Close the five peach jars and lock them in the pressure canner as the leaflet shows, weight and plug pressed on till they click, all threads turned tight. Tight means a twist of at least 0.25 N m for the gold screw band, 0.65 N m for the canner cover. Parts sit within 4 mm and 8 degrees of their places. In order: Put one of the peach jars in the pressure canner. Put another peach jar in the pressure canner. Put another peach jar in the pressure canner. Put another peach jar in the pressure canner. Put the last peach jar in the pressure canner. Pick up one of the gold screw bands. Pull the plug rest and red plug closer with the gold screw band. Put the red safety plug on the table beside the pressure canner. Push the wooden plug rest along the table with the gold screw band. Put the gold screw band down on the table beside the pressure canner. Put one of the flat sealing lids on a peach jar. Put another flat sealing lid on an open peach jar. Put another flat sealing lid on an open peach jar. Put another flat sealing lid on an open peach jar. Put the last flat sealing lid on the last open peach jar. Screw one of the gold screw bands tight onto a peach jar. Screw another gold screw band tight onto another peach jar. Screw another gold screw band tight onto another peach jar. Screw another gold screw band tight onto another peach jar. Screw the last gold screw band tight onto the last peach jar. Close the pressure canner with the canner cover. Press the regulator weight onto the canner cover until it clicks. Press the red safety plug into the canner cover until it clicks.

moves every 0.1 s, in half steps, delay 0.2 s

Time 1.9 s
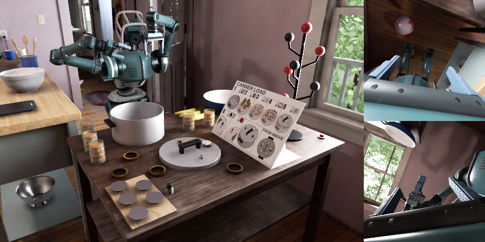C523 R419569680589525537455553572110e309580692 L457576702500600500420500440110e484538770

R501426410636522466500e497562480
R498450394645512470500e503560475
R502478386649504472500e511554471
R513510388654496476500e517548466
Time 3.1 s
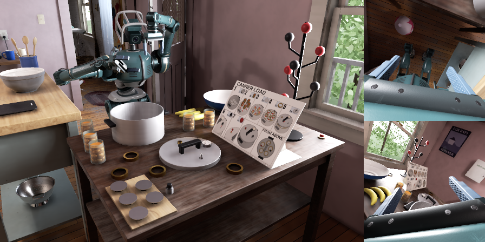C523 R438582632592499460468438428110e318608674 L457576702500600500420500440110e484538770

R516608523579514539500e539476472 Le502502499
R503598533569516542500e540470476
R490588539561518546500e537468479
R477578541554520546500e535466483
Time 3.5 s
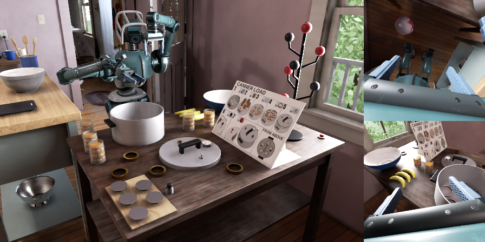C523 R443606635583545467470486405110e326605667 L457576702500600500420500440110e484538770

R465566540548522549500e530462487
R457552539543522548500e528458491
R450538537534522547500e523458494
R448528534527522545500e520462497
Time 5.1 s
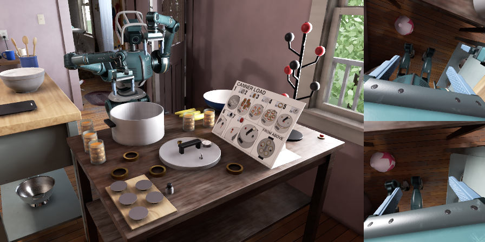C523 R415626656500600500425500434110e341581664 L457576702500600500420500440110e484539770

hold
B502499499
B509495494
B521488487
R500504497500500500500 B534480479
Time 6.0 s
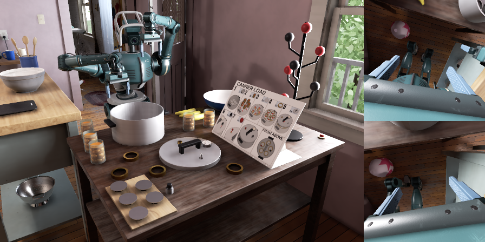C523 R409626638500600500421500439110e336581653 L454576681500600500416500446110e485539751

B541475473
B532481479
B520489487
B509496494
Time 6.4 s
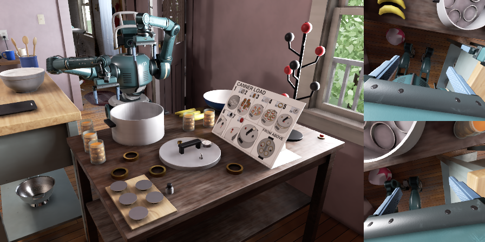C523 R398626615500600500416500446110e327581636 L447576654500600500412500453110e485539720

B509497494
B521492488
B536486479
B548481472
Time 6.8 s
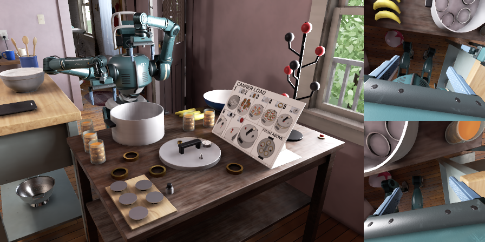C523 R396626610500600500414500448110e325581631 L446576648500600499410500456110e485539710

B554479468
B556478467
B552480468
B545483473
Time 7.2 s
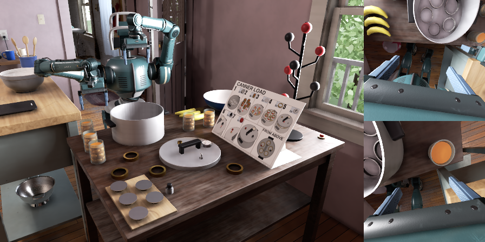C523 R388626589500600500410500456110e319581619 L440576623500600500407500463110e485539686

B534487480
B520492488
hold
hold
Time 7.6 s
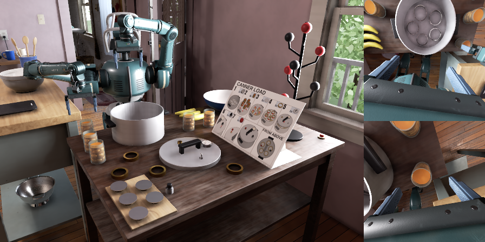C523 R379626572500600500407500462110e312581606 L434576602500600500405500470110e483539659

hold
hold
hold
hold
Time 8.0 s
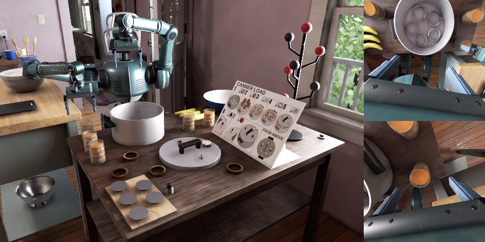C523 R379626572500600500407500463110e312581605 L434576602500600500404500470110e482539657

R497500500500500500470
R494500499
R494500499
hold
hold
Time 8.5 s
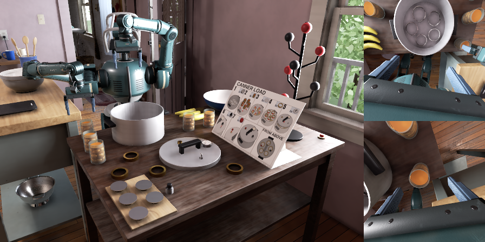C523 R378626572500600500407500463100e311581605 L434576602500600500404500470110e482539657

hold
hold
hold
R508520504
R519544508
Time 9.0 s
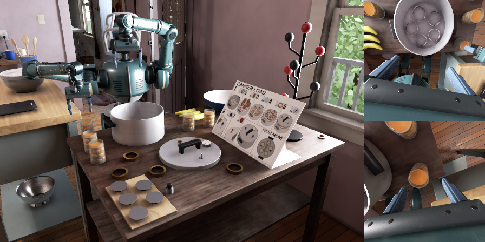C523 R378626572500600500407500463080e311581605 L434576602500600500404500470110e482539657

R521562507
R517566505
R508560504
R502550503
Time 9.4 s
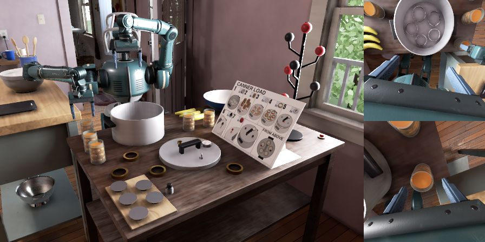C523 R381634573500600500407500463080e312583603 L434576602500600500405500470110e482539657

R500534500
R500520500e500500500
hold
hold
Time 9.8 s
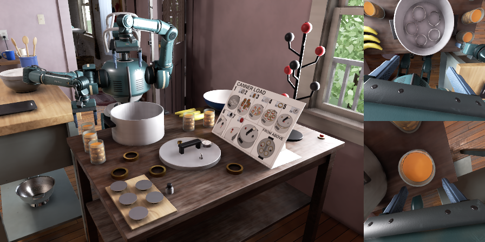C523 R382645574500600500407500463080e312587602 L434576602500600500404500470110e482539657

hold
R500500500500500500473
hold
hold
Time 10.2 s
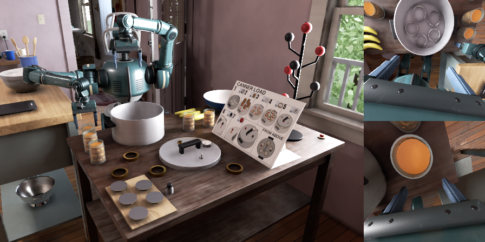C523 R382646574500600500407500463080e312586602 L434576602500600500404500470110e482539657

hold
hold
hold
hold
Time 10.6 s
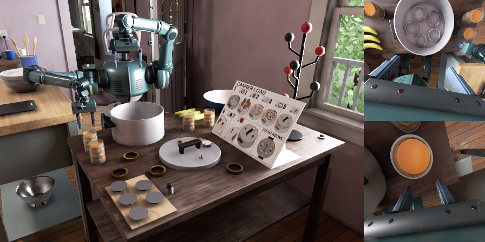C523 R382646574500600500407500463053e312586602 L434576602500600500404500470110e482539657

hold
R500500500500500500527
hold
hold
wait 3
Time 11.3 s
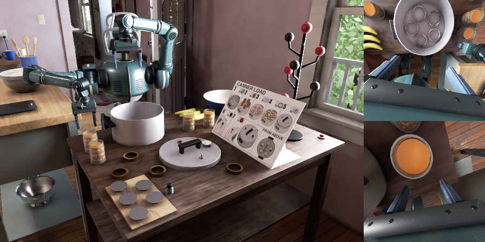C523 R382646574500600500407500463074e312586602 L434576602500600500404500470110e482539657

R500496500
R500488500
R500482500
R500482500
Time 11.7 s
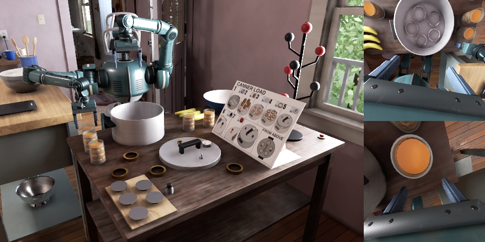C523 R382645574500600500407500463080e312586602 L434576602500600500404500470110e482539657

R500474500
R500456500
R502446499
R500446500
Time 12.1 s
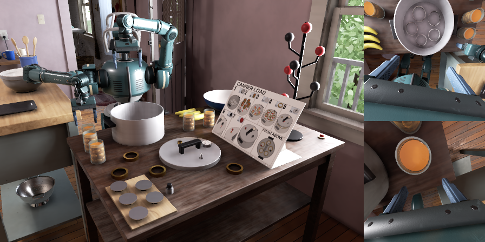C523 R382640574500600500407500463080e312585602 L434576602500600500404500470110e482539657

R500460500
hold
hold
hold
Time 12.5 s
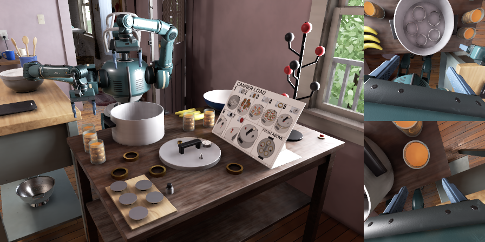C523 R382630574500600500407500463080e313582603 L434576602500600500404500470110e482539657

R500500500
R500500497
R509500483
R517500466e524488486
R524500450e535484480
R527500443498502501500
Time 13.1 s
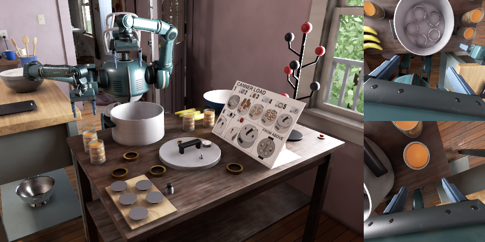C523 R383630572500600500407500463080e314582602 L434576602500600500404500470110e482539657

R523500449
R519500462
R510500480
hold
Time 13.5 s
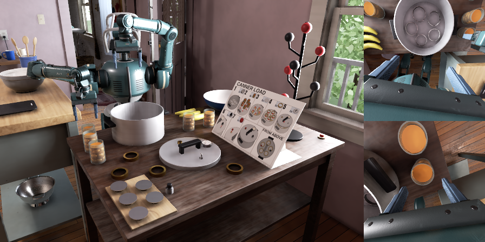C523 R388630561499600500407500463080e322579597 L434576602500600500405500470110e482539657

hold
hold
hold
R500526500
R500554500
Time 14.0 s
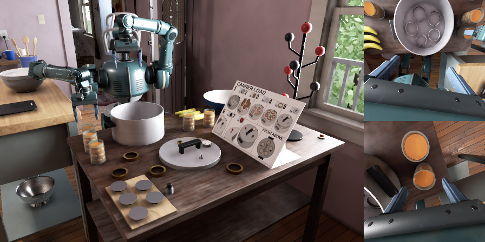C523 R389630559500600500407500463080e324579596 L434576602500600500404500470110e482539657

R498568501502500499500
R500560500
R500542500e498510497
R501524502
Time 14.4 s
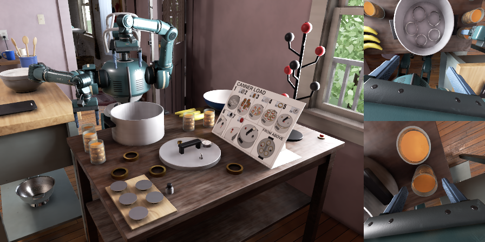C523 R389639559500600500407500463080e323583595 L434576602500600500404500470110e482539657

R500510500
R500504500
hold
R500500500500500500473
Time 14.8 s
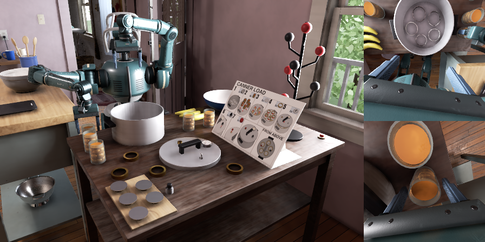C523 R389646559500600500407500463080e323585594 L434576602500600500404500470110e482539657

hold
hold
hold
hold
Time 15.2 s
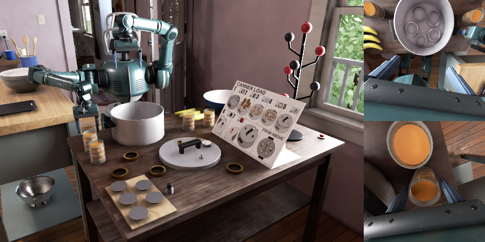C523 R389646559500600500407500463069e323585595 L434576602500600500405500470110e482539657

hold
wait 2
R500486500
R500472500 L503502500
R500450500 L522516505
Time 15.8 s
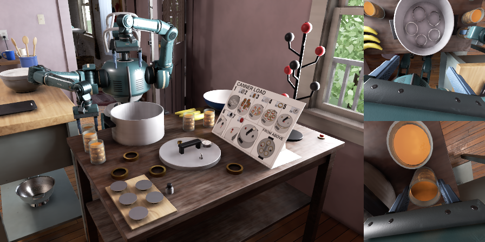C523 R389646559500600500407500463063e323585595 L434576602500600500404500470110e482539657

R500430500 L547532509
R503408500 L573548512
R504392502e513458510 L587558513e576512529
R513388510500494500500e521452511 L594564515e579516532
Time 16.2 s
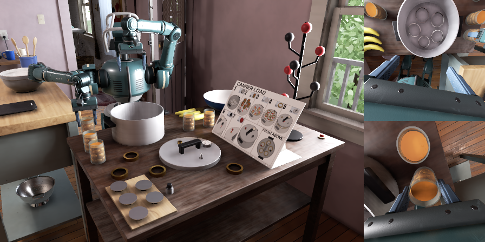C523 R389634559500600500407500463063e323582595 L440581603500600500405500470110e487539658

R528392519498490501500e531452507 L593564518
R552412533498482501500e541456501 L595564517e590540521
R571436548500476500500e552460498 L595564514e589550519
R587466559500470500500e556470494 L595564514e578548525
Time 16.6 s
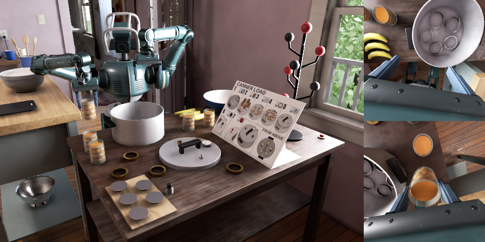C523 R393611562500600500409500459063e327573597 L460594606500600500405500470110e504542664

R592488565500468500500e561476490 L594564515
R592502565500468500500e564482491 L595564517e573560529
R588504560500470500500e565484492 L595566517
R573504547502476499500e556490494 L595566514
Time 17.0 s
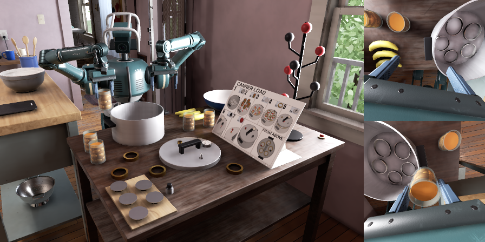C523 R411605574500600500420500440063e339566596 L480608609500600500404500470110e522553669

R550502534502482499500e540492496 L594562515
R525500519 L591562515e553574535
L587560513
L571550513
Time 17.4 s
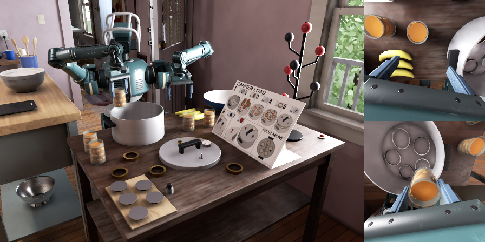C523 R425607584500600500431500427063e351563594 L501622612500600500404500470110e535566677

L550532509
L527516505
hold
hold
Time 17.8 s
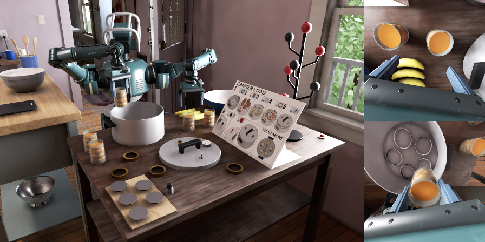C523 R425607584500600500431500427063e352563594 L514631614500600500405500470110e543578683

R500498500
hold
hold
R501526502
R501556502
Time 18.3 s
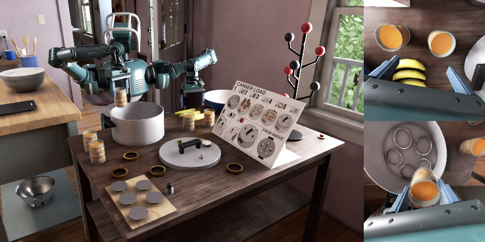C523 R425607584500600500431500427063e352563594 L515632614500600500405500470110e543578684

R501578502
R501586502e496528482
R501590502e498528484 Le503506498
R501584502e500530484
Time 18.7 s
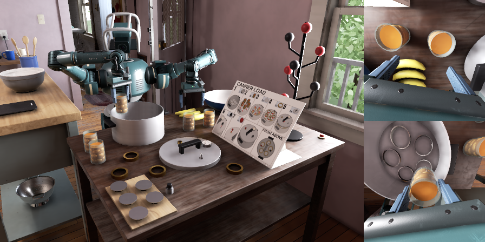C523 R426617584500600500431500427063e351568592 L515632614500600500405500470110e543578684

R501568502e500526487
R500548503
R500534503
R500530500
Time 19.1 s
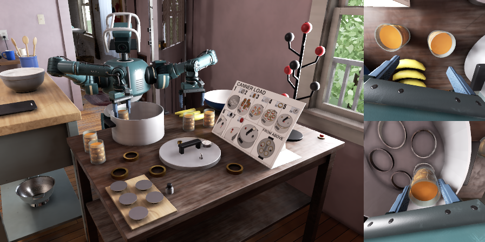C523 R426635584500600500431500427063e351574589 L515632614500600500405500470110e543579683

R500526500
R500524500
hold
R498504501
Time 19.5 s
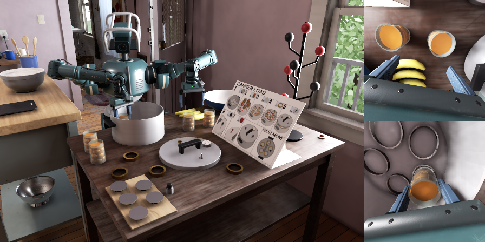C523 R426643584500600500431500427063e352577587 L515632614500600500405500470110e543579683

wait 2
R498506501500498500510
R498506501500498500509
R500504500
L500500500
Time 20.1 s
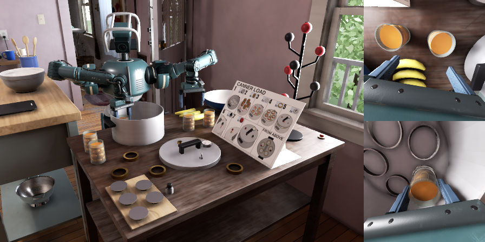C523 R426644584500600500432500427067e352578587 L515632614500600500405500470110e543579683

R500484500
R500456500 L498502501
R499424496500502500500e495464517
R495398491500506500500
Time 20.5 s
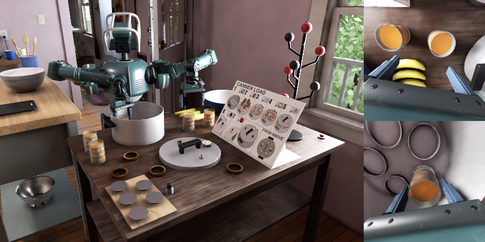C523 R426643584500600500432500427072e352578587 L515632614500600500405500470110e543579683

R481400472500514500508
R461424441500526500500
R444460416500536500500
R437492404500542500500e465508504
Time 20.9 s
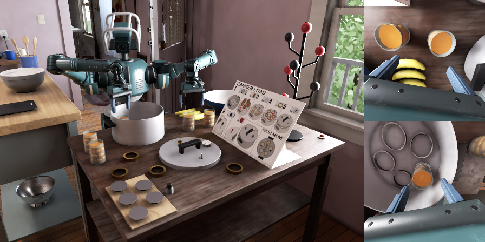C523 R424625582500600500428500430077e349570591 L514632614500600500405500470110e543579683

R435512401498546501500e470512501
R435516398498546501500e478516497
R434520399498544501500e485520494
R435520401500544500500e492520493
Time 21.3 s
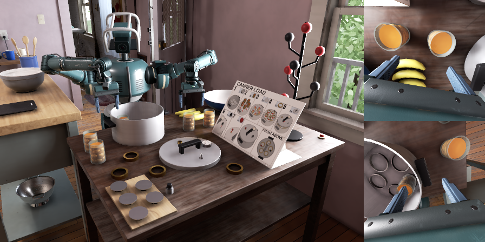C523 R412620563501600500411501455080e342571592 L514632614500600500405500470110e543579683

R448526421500536500500
R469540454498522501500
R487538480498510501500
R497520492
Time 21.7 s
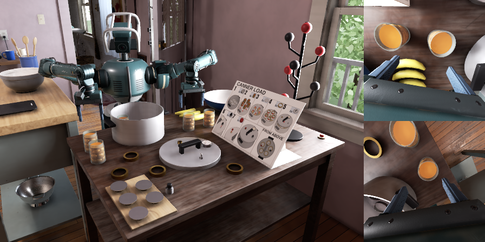C523 R398625543501600501401501484080e340576590 L514632614500600500405500470110e543579683

hold
hold
hold
hold
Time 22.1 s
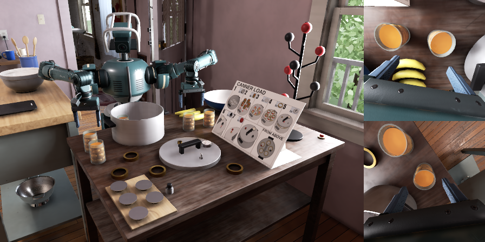C523 R396630540500600500401500488080e340578589 L514632614500600500405500470110e543579683

hold
R501500502
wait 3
R500526500
R499554498
